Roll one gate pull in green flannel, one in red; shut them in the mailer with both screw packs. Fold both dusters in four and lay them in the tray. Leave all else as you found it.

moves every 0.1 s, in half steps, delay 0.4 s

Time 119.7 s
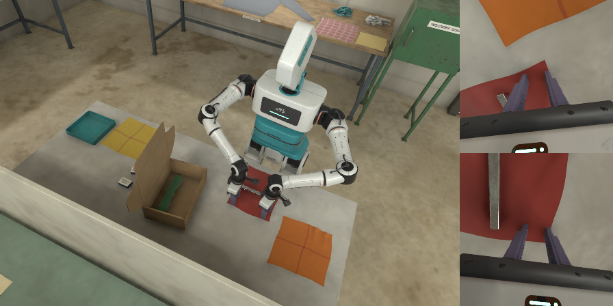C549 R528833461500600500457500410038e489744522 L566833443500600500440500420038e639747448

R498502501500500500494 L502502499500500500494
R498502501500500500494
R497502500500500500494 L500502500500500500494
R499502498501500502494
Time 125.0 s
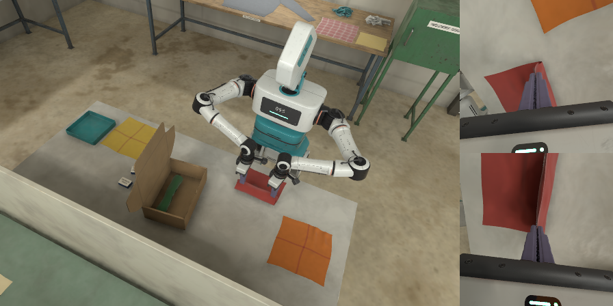C549 R538820482500600499457499410002e482733529 L576820464500600500440500420002e648739448

R502508503
hold
R500500500 L500500500
hold
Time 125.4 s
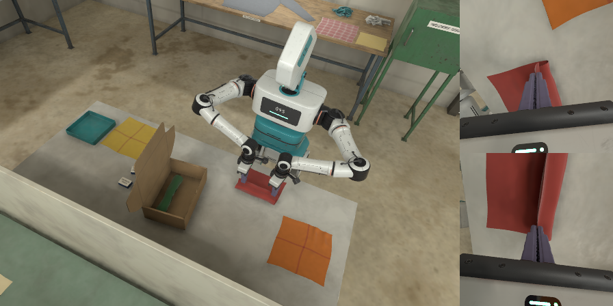C549 R539823485500600500457500410002e482735529 L578823467500600500440500420002e649741448

R500500500500500500536 L500500500500500500536
R501502502 L501502502
R504504502 L502504503
L502504503
R502500503 L502500503
R504498505 L504498505500502500500
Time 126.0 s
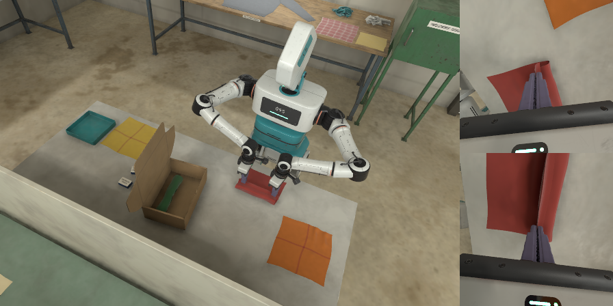C549 R539824485500600500457500410002e482735529 L578824467500600500440500420002e649741448

R503498508 L503498508500504500500
R506498511500498500500 L506498511500506500500
R506498515500496500500 L506498515500508500500
R509496518500496500500 L509496518500512500500
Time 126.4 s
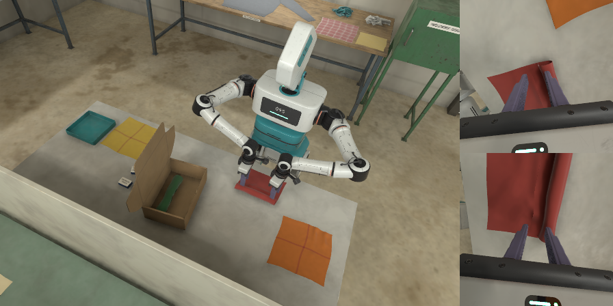C549 R540825486500600500457500410038e482736529 L578825468500600500440500420038e650742448

R511494522500496500500 L511494522500514500500
R512490526500494500500 L512490526500516500500
R513490530502492499500 L515490529500516500500
R515492534502492499500 L515494534499518498500
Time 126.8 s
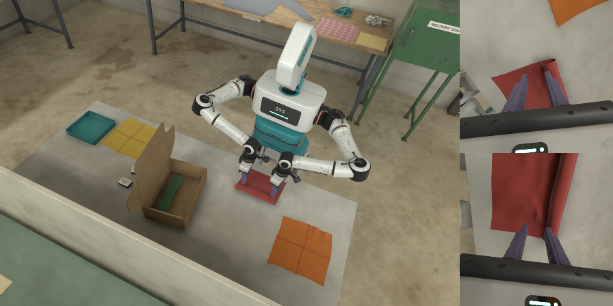C549 R541824489500600500459500409038e482735529 L580824471500600500436500423038e650741449

R517496535500490500500 L517498535499518498500
R515504534500490500500e506492498 L517504535502516499500
R517510532500492500500 L517510532502514499500e497500500
R515514529500494500500 L515516529500512500500
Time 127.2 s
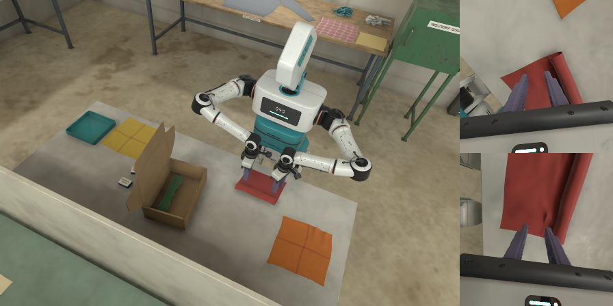C549 R544822495500600500463500407038e481734530 L583822477499600500427499432038e651741449

R512518526500494500500 L511518524500510500500
R510522520503494500500 L508520521502508499500
R508522514 L506520515
R504520509500498500500 L504518509501502502500
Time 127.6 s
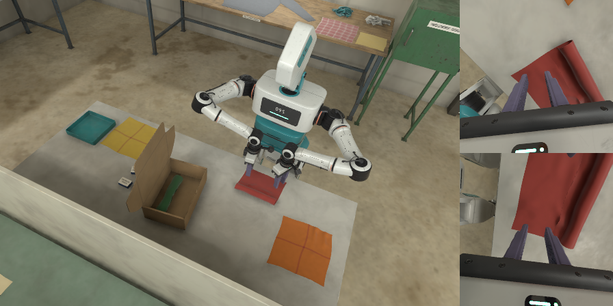C549 R548823501500600499469500405038e482733530 L586823483500600500420500440038e651741449

R502514506 L504516505
R501508502
R500504500
L500500500
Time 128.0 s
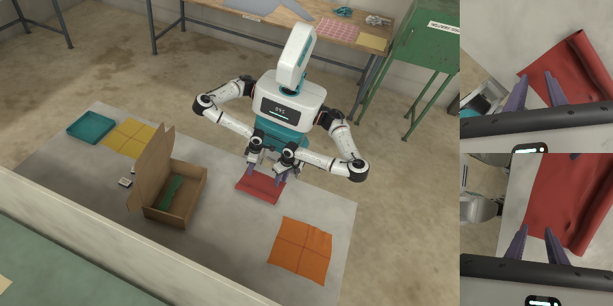C549 R550828506500600500473500404038e483736528 L588828488500600500417500445038e650744448

hold
L500502500
R499510498 L498510501
R498518497 L497518500
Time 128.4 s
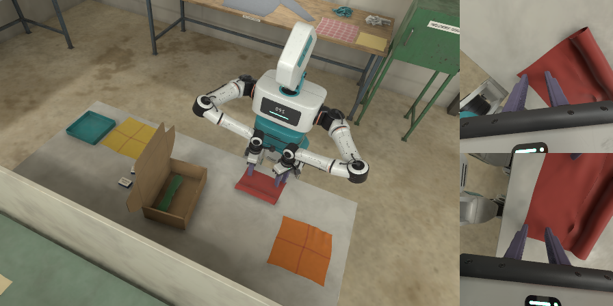C549 R550830507500600500473500404038e483736528 L588830488500600500416500445038e650745448

R498518497 L497518500
R499510498 L500512500
R502504499
L500504500
hold
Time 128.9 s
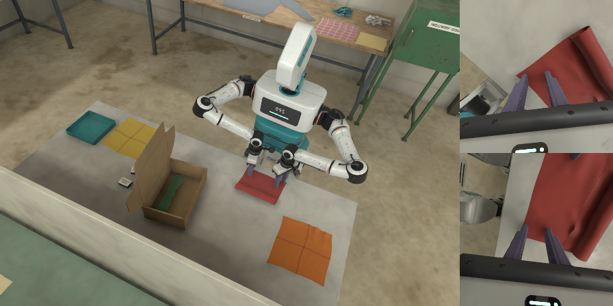C549 R550832506500600500473500404038e483738528 L588832488500600500416500445038e649746448

hold
R500502500500500500494 L500504500500500500494
hold
hold
L500504500500500500494
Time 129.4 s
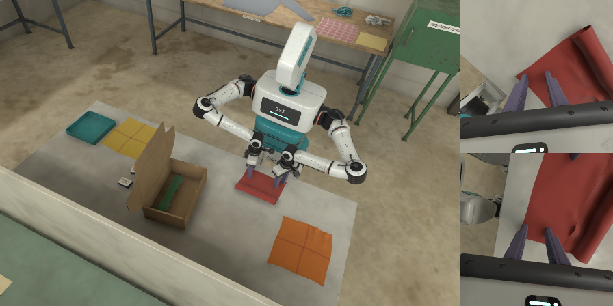C549 R550833506500600500473500404038e483738528 L588833488500600500416500445038e649747448

R500502500500500500494
L500504500500500500494
R499502498500500500494
L502504499500500500494
R500502500500500500494
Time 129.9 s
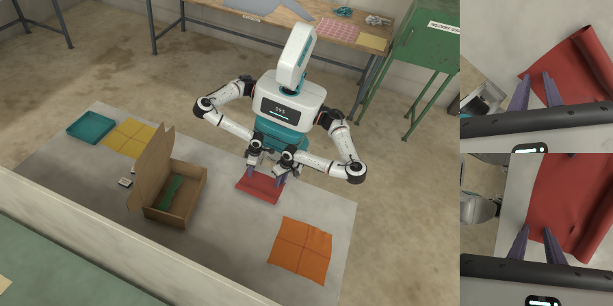C549 R550833506500600500473500404026e483738528 L588833488500600500416500445028e649747448

L500504497500498500494
R500502500500500500495
L500504500498500501497
R498502501500500500497
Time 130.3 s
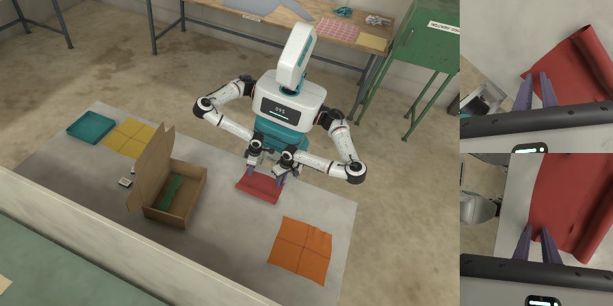C549 R550833506500600500473500404015e483738528 L588833488500600500416500446017e649747448

L502504499500500500497
R500502500500502500497
hold
L499504498
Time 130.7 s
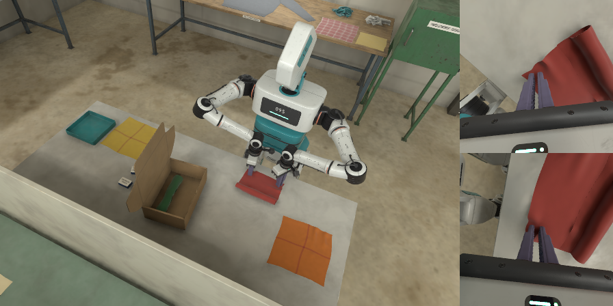C549 R550833506500600500474500404011e483738528 L588833488500600500416500445007e649747448

hold
R500502500500500500497
R500502500500500500504
R500502500500500500504
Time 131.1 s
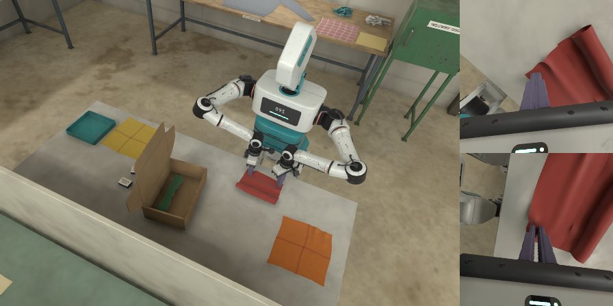C549 R550833506500600500473500404007e483738528 L588833488500600500416500445000e649747448

hold
hold
hold
hold
hold
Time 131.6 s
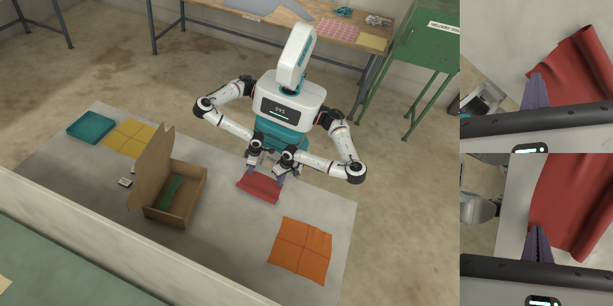C549 R550833506500600500473500404002e483738528 L588833488500600500416500445000e649747448

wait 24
R499504498
L499504496
R498502497 L496504495
R496502495 L495504494
R495504494 L495504494
R497502492
R498502494 L496504495
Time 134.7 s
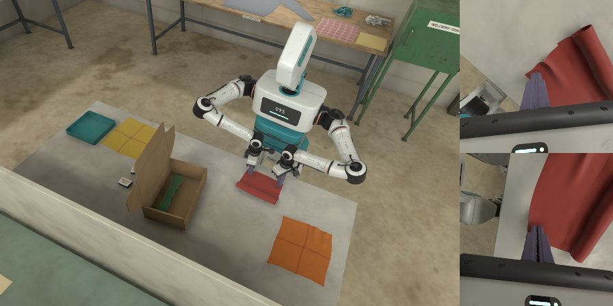C549 R550833506500600500473500404002e483738528 L588833488500600500416500445000e649747448

R498504494 L495504494
R496502495
R496502495 L498504494
R498504494 L498504494
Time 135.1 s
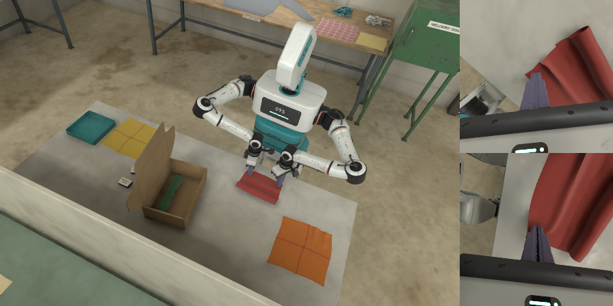C549 R549833505500600500473500404002e483738528 L587833488500600500416500445000e648747448

R498502494 L495504494
hold
R498504497 L496504495
hold
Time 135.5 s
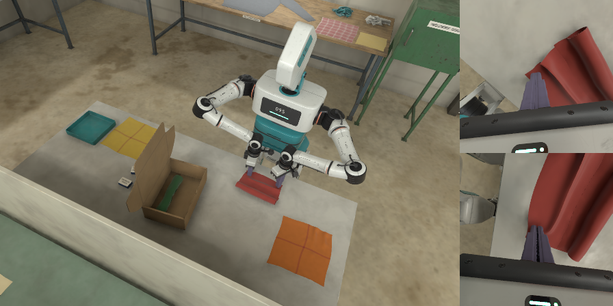C549 R549833504500600500473500404002e483738528 L587833487500600500416500445000e648747448

hold
hold
hold
R501502502 L503504500
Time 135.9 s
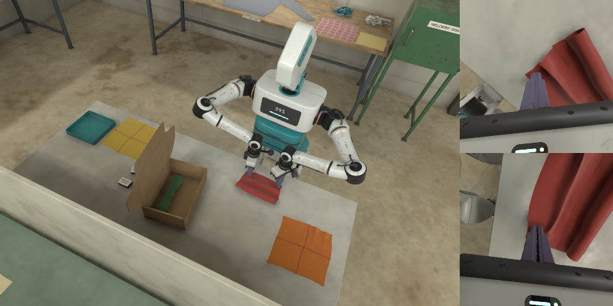C549 R548833503500600500473500404002e483738528 L586833486500600500416500445000e648747448

R502502506 L506504505
R504504509 L509504508
R504502509 L509504508
R504502512 L509504508
R503502510 L510504510e500496500
R504500509 L510504510
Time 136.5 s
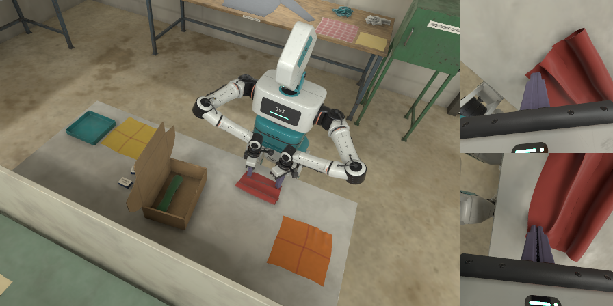C549 R549833504500600500473500404002e483738528 L586833487500600500416499445000e649747448

R504498509 L509504508
R504494509 L509504508
R504492509 L509504508
R504492509 L510504510
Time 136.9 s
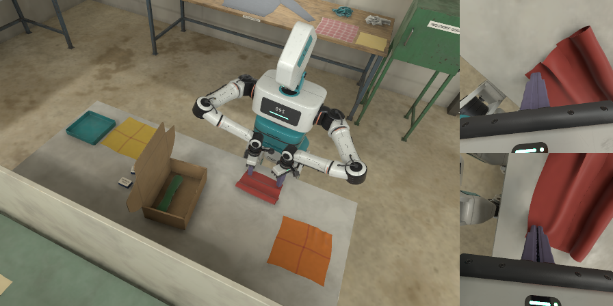C549 R549833506500600500473500404002e483738528 L588833488500600500416499445000e649746448

R503494508 L510504510
hold
L504504502
R501500502
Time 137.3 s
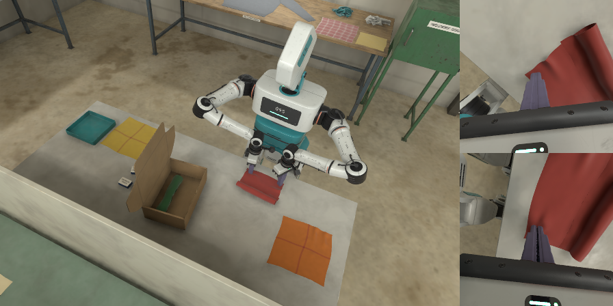C549 R550832507500600500473500404002e483738528 L589833490500600499416499445000e649746448

hold
L503502500502500499540
L503496500
L500490500
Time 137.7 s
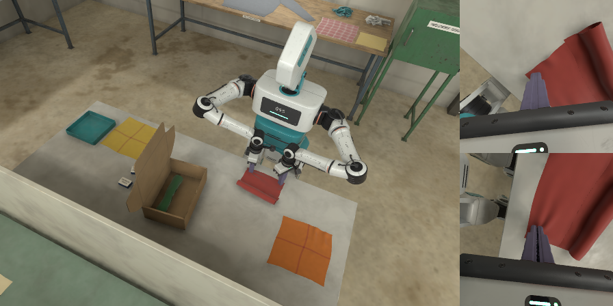C549 R551831508500600500473500404002e483737528 L590833491500600500416499445000e649747448

L496488498
L494490495
L490496493
L487500492
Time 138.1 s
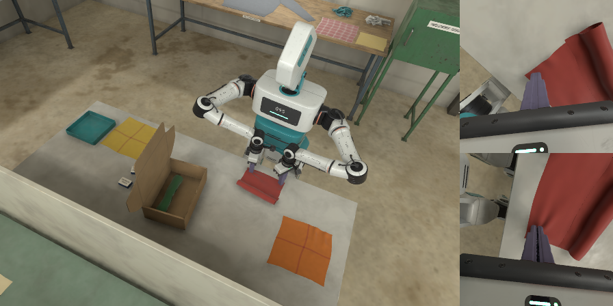C549 R551831509500600500473500404002e483737528 L590832491500600500416500445000e650746448

L490502493
L494506495
L496510498
L499510498
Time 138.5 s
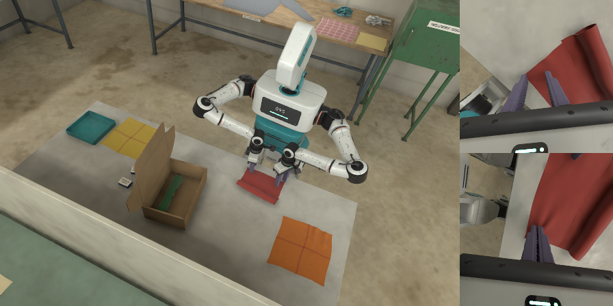C549 R551831509500600500473500404002e483737528 L589831490500600500416500445040e649745448

L500510500
L500510500
L500508500
hold
